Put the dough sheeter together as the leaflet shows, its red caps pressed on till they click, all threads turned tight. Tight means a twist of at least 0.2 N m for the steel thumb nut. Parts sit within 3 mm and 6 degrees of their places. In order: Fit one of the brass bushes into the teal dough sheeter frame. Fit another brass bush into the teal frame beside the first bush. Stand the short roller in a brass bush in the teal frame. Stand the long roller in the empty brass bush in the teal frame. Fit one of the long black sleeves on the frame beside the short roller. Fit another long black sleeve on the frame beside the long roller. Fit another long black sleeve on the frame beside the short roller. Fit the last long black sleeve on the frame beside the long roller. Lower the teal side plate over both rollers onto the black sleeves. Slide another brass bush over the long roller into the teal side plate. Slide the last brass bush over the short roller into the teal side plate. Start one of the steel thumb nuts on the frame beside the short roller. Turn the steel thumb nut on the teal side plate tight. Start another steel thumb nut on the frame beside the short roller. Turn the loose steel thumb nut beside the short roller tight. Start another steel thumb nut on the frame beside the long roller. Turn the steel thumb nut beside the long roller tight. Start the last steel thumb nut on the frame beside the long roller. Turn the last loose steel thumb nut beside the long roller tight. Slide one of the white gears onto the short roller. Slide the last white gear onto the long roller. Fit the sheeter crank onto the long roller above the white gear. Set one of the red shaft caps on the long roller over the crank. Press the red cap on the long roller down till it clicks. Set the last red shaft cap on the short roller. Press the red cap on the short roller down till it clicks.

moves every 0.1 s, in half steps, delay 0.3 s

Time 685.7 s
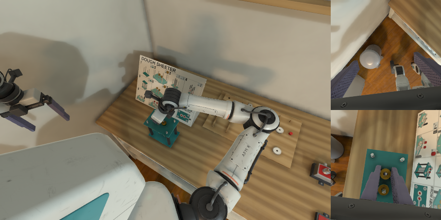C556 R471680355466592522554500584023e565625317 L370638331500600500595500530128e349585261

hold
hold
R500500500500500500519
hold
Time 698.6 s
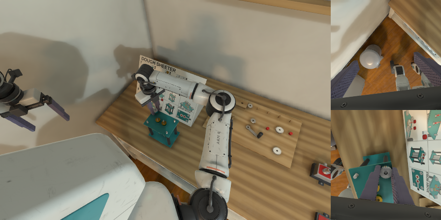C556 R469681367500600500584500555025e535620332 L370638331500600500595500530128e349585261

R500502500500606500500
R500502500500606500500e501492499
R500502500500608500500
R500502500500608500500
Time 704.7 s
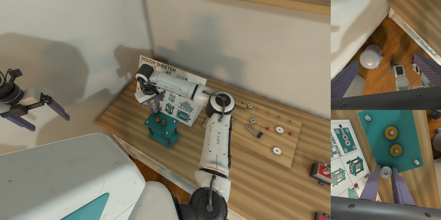C556 R469681367500600500415500448025e535623332 L370638331500600500595500530128e349585261

R500500500500608500500
R500500500500608500500
R500500500500608500500
R500500500500608500500e501490499
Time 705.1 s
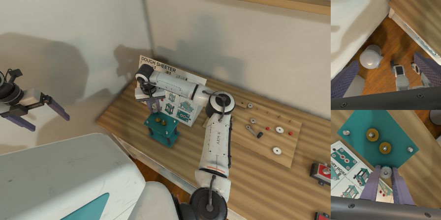C556 R469681367500600500400500501025e535623332 L370638331500600500595500530128e349585261

R500500500500608500500
R500500500500608500500
R500500500500610500500
R500500500500610500500
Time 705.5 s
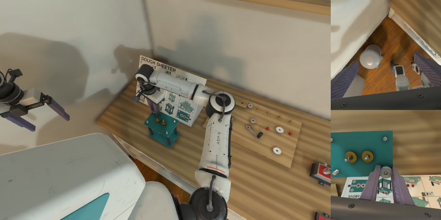C556 R469681367500600500441500581025e535621332 L370638331500600500595500530128e349585261

R500500500500608500500
R500500500500608500500
R500500500500608500500
R500500500500608500500
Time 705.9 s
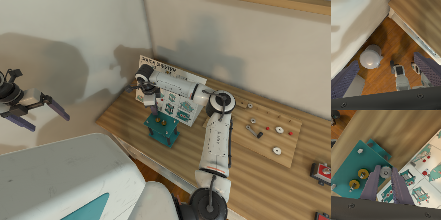C556 R469681367500600500511500599025e535621332 L370638331500600500595500530128e349585261

R500500500500608500500
R500500500500608500500e501490499
R500500500500610500500
R500500500500610500500
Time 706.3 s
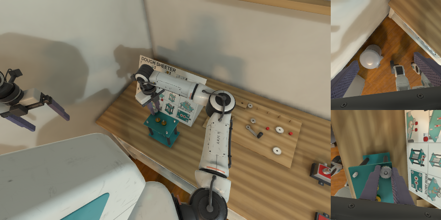C556 R469681367500600500581500559025e535621332 L370638331500600500595500530128e349585261

R500500500500608500500
R500500500501608501500
R500500500501608501500
R500500500500608500500
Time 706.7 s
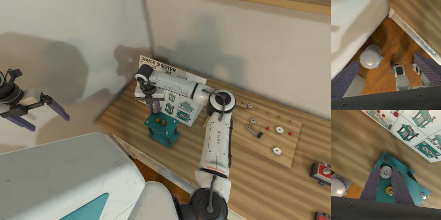C556 R469681367500600500595500469025e535620332 L370638331500600500595500530128e349585261

R500500500500608500500
R500500500500610500500e503492497
R500500500500602500500
R500500500500562500500
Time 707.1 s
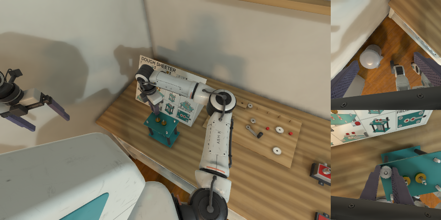C556 R469681367500600500551500414025e535620332 L370638331500600500595500530128e349585261

hold
hold
R500500500500500500500
R500500500500500500510
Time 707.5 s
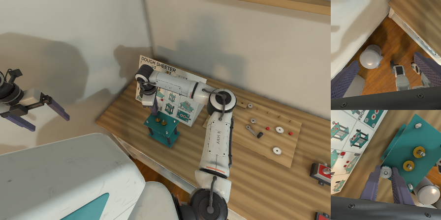C556 R469681367500600500484500401025e535618332 L370638331500600500595500530128e349585261

R500500500500500500509
hold
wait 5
R500500500500494500500
R500500500500454500500
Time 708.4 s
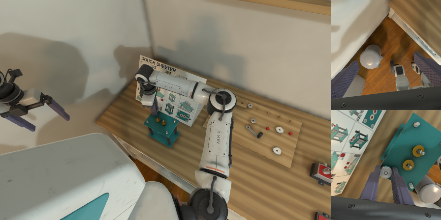C556 R469681367500600500484500401033e535618332 L370638331500600500595500530128e349585261

R500500500500412500500
R500500500500396500500
R500500500500392500500
R500500500500392500500
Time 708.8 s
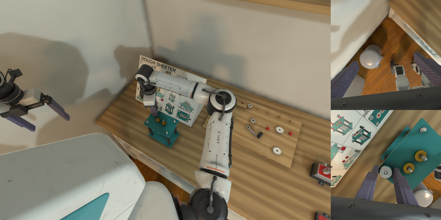C556 R469681367500600500518500402034e535619332 L370638331500600500595500530128e349585261

R500500500500392500500
R500500500500392500500e501494499
R500500500500392500500
R500500500500390500500
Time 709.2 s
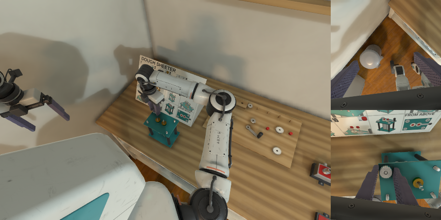C556 R469681367500600500579500439034e535620332 L370638331500600500595500530128e349585261

R500500500500390500500
R500500500500392500500
R500500500500392500500
R500500500500392500500
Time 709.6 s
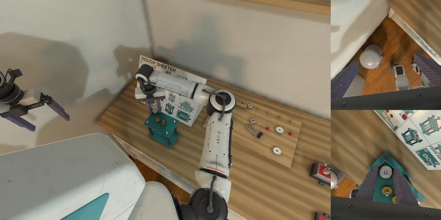C556 R469681367500600500598500518034e535620332 L370638331500600500595500530128e349585261

R500500500500392500500
R500500500500392500500
R500500500500392500500
R500500500500392500500
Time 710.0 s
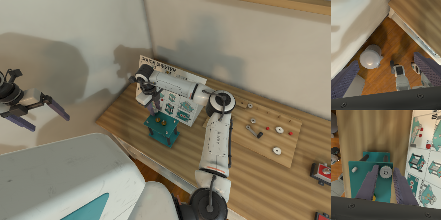C556 R469681367500600500553500585034e535621332 L370638331500600500595500530128e349585261

R500500500500392500500
R500500500500392500500e500498500
R500500500500392500500
R500500500500392500500
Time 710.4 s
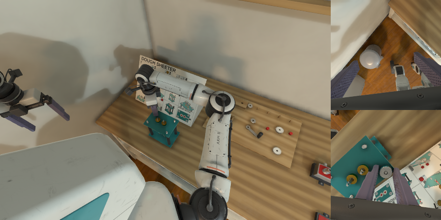C556 R469681367500600500463500593034e535622332 L370638331500600500595500530128e349585261

R500500500500390500500
R500500500500390500500
R500500500500392500500
R500500500500392500500
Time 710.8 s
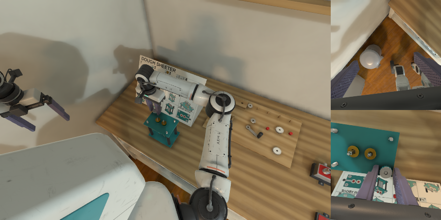C556 R469681367500600500406500534034e535623332 L370638331500600500595500530128e349585261

R501500501501400499500
R501500501501438499500
hold
hold
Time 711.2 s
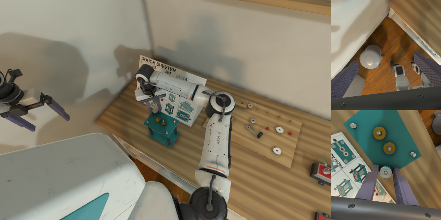C556 R469681367500600500407500464034e535623332 L370638331500600500595500530128e349585261

hold
R499500499500500500466
hold
R500500500
hold
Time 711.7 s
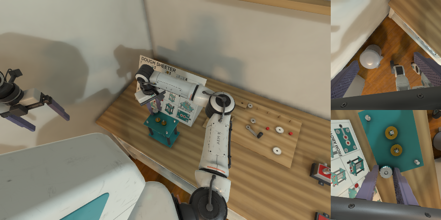C556 R469681367500600500415500448034e535623332 L370638331500600500595500530128e349585261

hold
hold
hold
hold
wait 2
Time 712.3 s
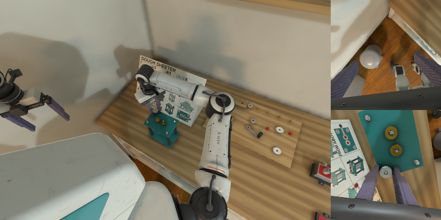C556 R469681367500600500415500448026e535623332 L370638331500600500595500530128e349585261

R500500500500524500500e501490499
R500500500500570500500
R500500500499600501500
R500500500499606501500
R500500500500608500500
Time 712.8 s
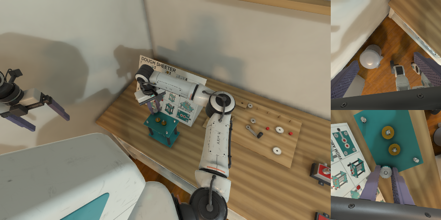C556 R469681367500600500408500461025e535623332 L370638331500600500595500530128e349585261

R500500500500608500500
R500500500500608500500
R500500500500610500500
R500500500500610500500
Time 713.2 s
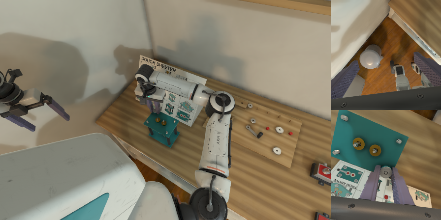C556 R469681367500600500409500541025e535622332 L370638331500600500595500530128e349585261

R500500500501608501500
R500500500501608501500e500490500
R500500500500608500500
R500500500500608500500
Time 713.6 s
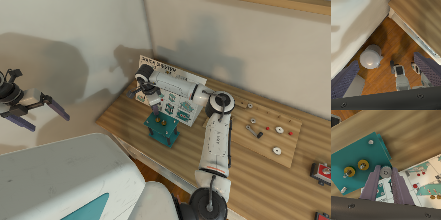C556 R469681367500600500480500598025e535622332 L370638331500600500595500530128e349585261

R500500500500608500500
R500500500500608500500
R500500500500610500500
R500500500500610500500
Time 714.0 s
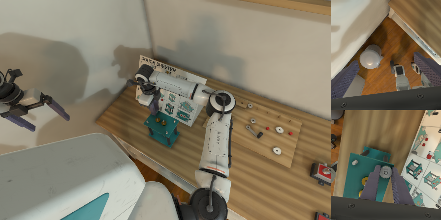C556 R469681367500600500559500581025e535621332 L370638331500600500595500530128e349585261

R500500500500608500500
R500500500501608501500
R500500500501608501500e500492500
R500500500500608500500
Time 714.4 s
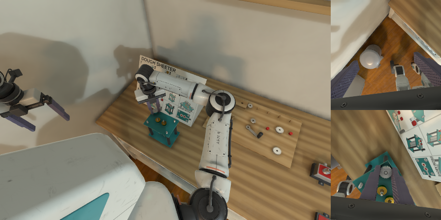C556 R469681367500600500598500521025e535621332 L370638331500600500595500530128e349585261

R500500500500608500500
R500500500500608500500
R500500500499610501500
R500500500500610500500
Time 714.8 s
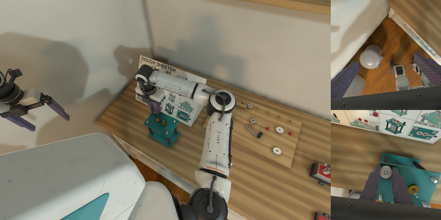C556 R469681367500600500575500433025e535620332 L370638331500600500595500530128e349585261

R500500500500608500500e503490497
R500500500500582500500
R500500500500540500500
hold
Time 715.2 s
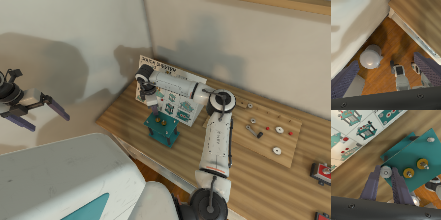C556 R469681367500600500511500401025e535619332 L370638331500600500595500530128e349585261

hold
R500500500500500500510
R500500500500500500509
hold
hold
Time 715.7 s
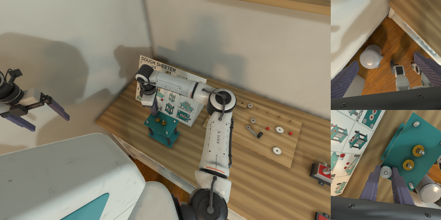C556 R469681367500600500483500402025e535618332 L370638331500600500595500530128e349585261

R500500500500492500500
R500500500500456500500
R500500500500418500500
R500500500500404500500
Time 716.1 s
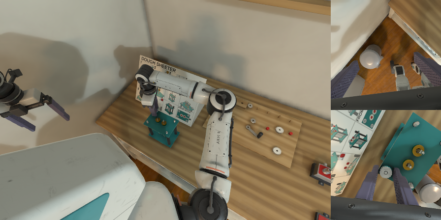C556 R469681367500600500485500401034e535618332 L370638331500600500595500530128e349585261

R501500501500402500500
R501500501500400500500
R500500500500400500500
R499500499500400500500
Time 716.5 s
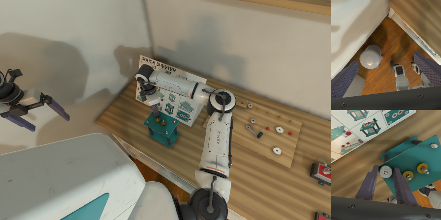C556 R469681367500600500543500409034e535619332 L370638331500600500595500530128e349585261

R499502499500400500500
R500500500500400500500
R500500500501398501500e500494500
R500500500501400501500
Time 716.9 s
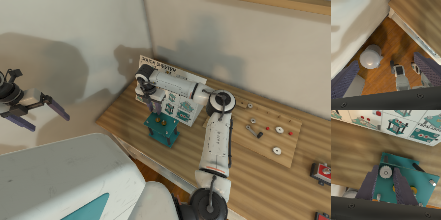C556 R469681367500600499594500465034e535620332 L370638331500600500595500530128e349585261

R500498500500400500500
R500500500500400500500
R500502500500400500500
R500500500500400500500
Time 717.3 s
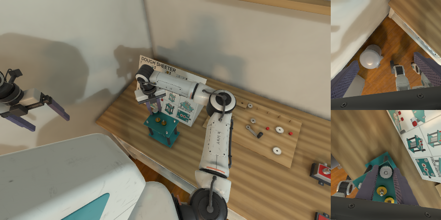C556 R469681367500600500587500549034e535620332 L370638331500600500595500530128e349585261

R500500500500400500500
R500500500501400499500
R500500500500400500500
R500500500500400500500
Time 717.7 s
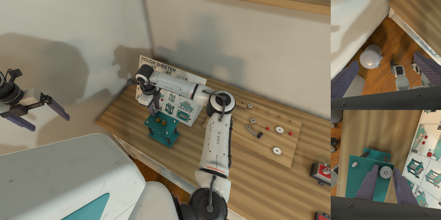C556 R469681367500600500528500596034e535622332 L370638331500600500595500530128e349585261

R500500500500400500500
R500500500500400500500
R500500500500400500500e500496500
R500500500500400500500
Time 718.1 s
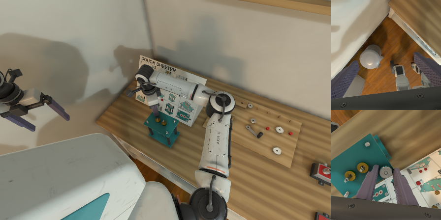C556 R469681367500600500462500592034e535622332 L370638331500600500595500530128e349585261

R500500500500400500500
R500500500500400500500
R501500501500408500500
R501500501501444499500
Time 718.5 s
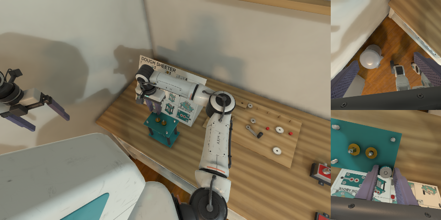C556 R469681367500600500408500539034e535622332 L370638331500600500595500530128e349585261

R500500500501480499500
hold
hold
R500500500500502500466
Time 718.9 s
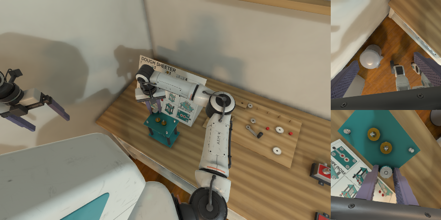C556 R469681367500600500401500486034e535623332 L370638331500600500595500530128e349585261

hold
hold
hold
hold
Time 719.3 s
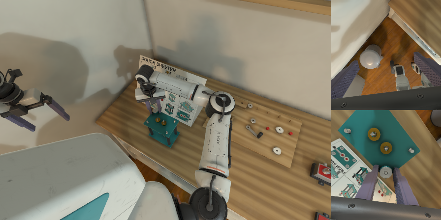C556 R469681367500600500401500486034e535623332 L370638331500600500595500530128e349585261

hold
R500500500500506500500
R500500500500546500500
R500500500500588500500
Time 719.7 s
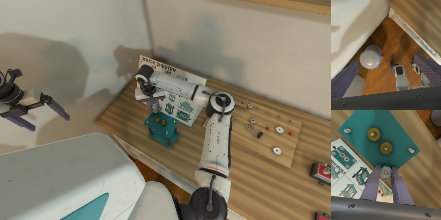C556 R469681367500600500401500486024e535623332 L370638331500600500595500530128e349585261

R500500500499604501500
R500500500499608501500e501490499
R500500500500610500500
R500500500500608500500
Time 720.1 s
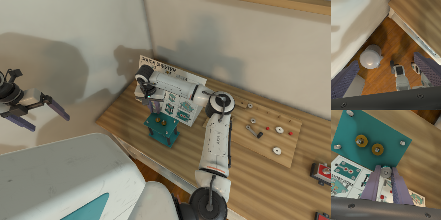C556 R469681367500600500409500540024e535623332 L370638331500600500595500530128e349585261

R500500500500608500500
R500500500500608500500
R500500500500608500500
R500500500500610500500
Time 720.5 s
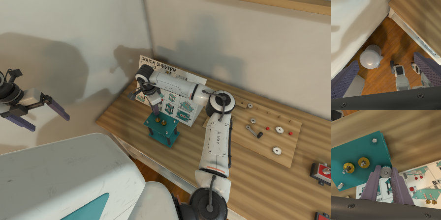C556 R469681367500600500459500591024e535622332 L370638331500600500595500530128e349585261

R500500500500610500500
R500500500500608500500
R500500500501608501500
R500500500500608500500e501492499
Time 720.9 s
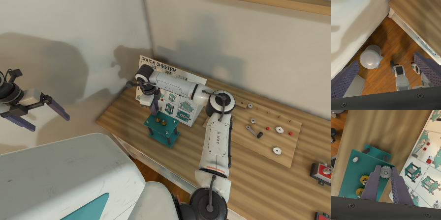C556 R469681367500600500541500591024e535622332 L370638331500600500595500530128e349585261

R500500500500608500500
R500500500500608500500
R500500500500610500500
R500500500500610500500
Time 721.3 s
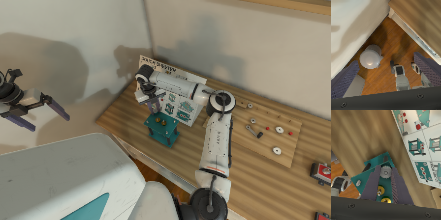C556 R469681367500600500598500521024e535620332 L370638331500600500595500530128e349585261

R500500500500608500500
R500500500500608500500
R500500500500608500500
R500500500500608500500e503488497
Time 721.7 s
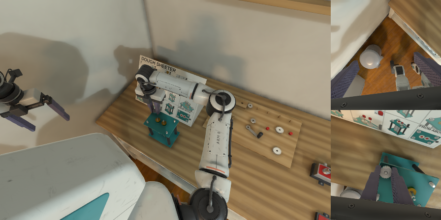C556 R469682367500600500581500442024e535620332 L370638331500600500595500530128e349585261

R500500500500608500500
R500500500500602500500
R500500500500562500500
R500500500500520500500
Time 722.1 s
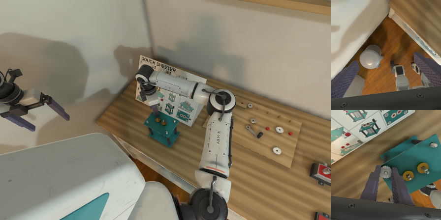C556 R469682367500600500512500401024e535619332 L370638331500600500595500530128e349585261

hold
hold
R500500500500500500510
hold
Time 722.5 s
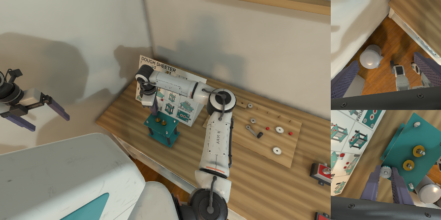C556 R469682367500600500484500401024e535618332 L370638331500600500595500530128e349585261

hold
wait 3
R500500500500476500500
R500500500500434500500
R500500500500406500500
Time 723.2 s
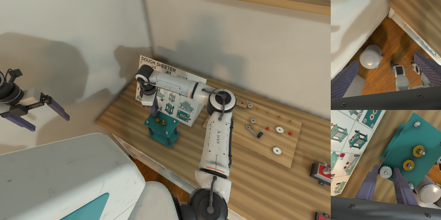C556 R469682367500600500484500401034e535618332 L370638331500600500595500530128e349585261

R500500500500398500500
R501500501500396500500
R500500500500396500500
R500500500500396500500
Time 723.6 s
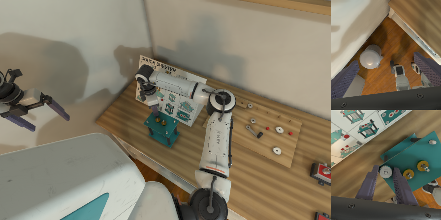C556 R469682367500600500536500407034e535619332 L370638331500600500595500530128e349585261

R500500500500396500500
R500500500501396501500
R500500500501396501500
R500500500500396500500e501494499
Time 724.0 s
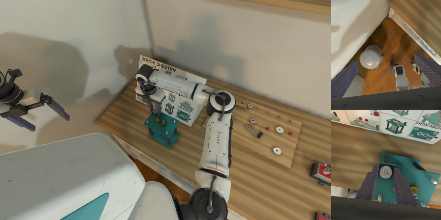C556 R469682367500600499592500461034e535620332 L370638331500600500595500530128e349585261

R500500500500396500500
R500500500500396500500
R500500500501396499500
R500500500500396500500
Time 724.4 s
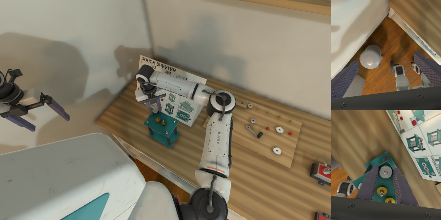C556 R469682367500600500592500539034e535621332 L370638331500600500595500530128e349585261

R500500500500396500500
R500500500500396500500
R500500500500396500500
R500500500500396500500
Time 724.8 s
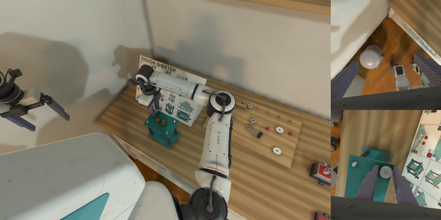C556 R469682367500600500526500597034e535622332 L370638331500600500595500530128e349585261

R500500500500396500500
R500500500500396500500
R500500500500396500500
R500500500501396499500e500498500
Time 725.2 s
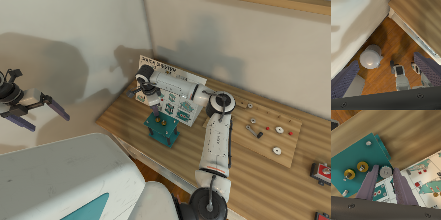C556 R469682367500600500449500586034e535623332 L370638331500600500595500530128e349585261

R500500500501396499500
R500500500500420500500
R500502500500462500500
hold
